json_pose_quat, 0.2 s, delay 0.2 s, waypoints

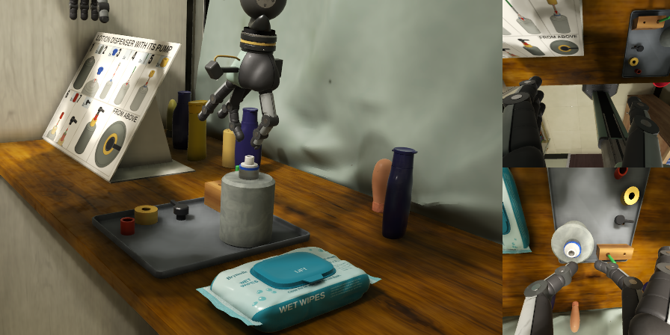R 580 -131 187, -1 9 -100, -20 97 9, 24, tips 0 -22 145, 23 102 130, 0 20 146, -23 102 130. L 418 245 374, 0 0 -100, 0 -100 0, 126, tips 0 76 145, 23 -74 147, 0 -74 147, -23 -74 147. Base. Camera 93 -951 389, 50 83 -26, 86 -51 5
{"right": {"position": [0.580, -0.131, 0.187], "rotation": [0.001, 0.102, -0.994, -0.047], "gripper": 0.024, "thumb": [0.000, -0.022, 0.145], "index": [0.023, 0.102, 0.130], "middle": [0.000, 0.020, 0.146], "ring": [-0.023, 0.102, 0.130]}, "left": {"position": [0.418, 0.245, 0.374], "rotation": [0.000, -1.000, 0.000, 0.001], "gripper": 0.126, "thumb": [0.000, 0.076, 0.145], "index": [0.023, -0.074, 0.147], "middle": [0.000, -0.074, 0.147], "ring": [-0.023, -0.074, 0.147]}, "base": [0.000, 0.000, 0.000]}

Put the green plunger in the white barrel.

{"right": {"position": [0.609, -0.055, 0.156], "rotation": [0.002, 0.103, -0.994, -0.046], "gripper": 0.025, "ring": [-0.023, 0.103, 0.129]}, "left": {"position": [0.419, 0.247, 0.374]}}
